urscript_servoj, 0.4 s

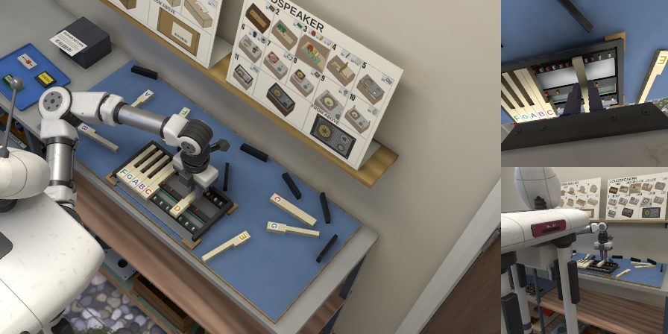R joints -52 105 70 122 66 98 -76, 602 -86 74, 0 -1 -100, 2 -100 1, 14. Torso joints 447. Base. Camera -78 -715 1480, 48 33 -81, 65 -76 7
servoj([-0.9029, 1.8319, 1.2203, 2.1337, 1.1544, 1.7058, -1.3306])
rq_move(224)
set_torso([0.447])
set_base([0.000, 0.000, 0.0000])

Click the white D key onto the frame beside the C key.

servoj([-1.1233, 1.8203, 1.2218, 2.1795, 1.1602, 1.7031, -1.1378])
rq_move(254)
set_base([0.000, 0.000, -0.0001])
